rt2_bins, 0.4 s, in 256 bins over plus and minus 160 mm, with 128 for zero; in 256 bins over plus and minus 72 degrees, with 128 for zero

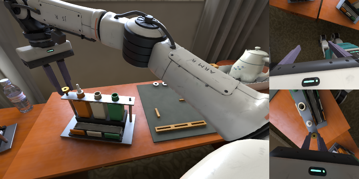R 578 -27 167, 0 0 -100, -33 94 0, 26. L 280 301 366, 0 0 -100, 0 -100 0, 128. Base. Head -34 37. Camera 142 -48 432, 66 -44 -61, -56 -83 0

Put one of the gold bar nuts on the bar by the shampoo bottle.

0 128 128 121 128 128 128 254 128 128 128 128 128 128 0 128 128 128 128 128
